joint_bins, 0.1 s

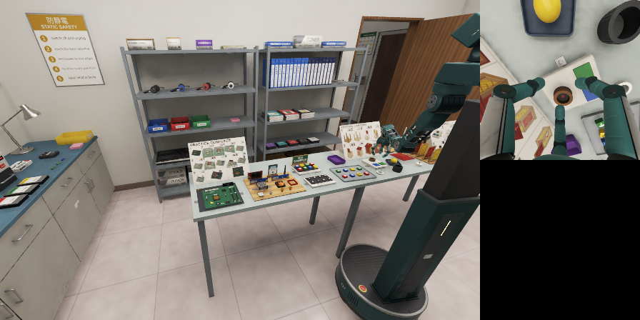R joints 18 23 79 -20 -67 -149, 538 -187 88, 1 0 -100, -67 74 -1, 57, tips 0 -37 153, 32 18 153, -32 19 153. Torso joints 811. Base. Camera -782 1083 810, 88 -9 -46, -11 -99 -2

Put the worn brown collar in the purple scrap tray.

121 127 125 124 129 136 100 128 128 128 128 128 128 128 128 128 128 128 128 128
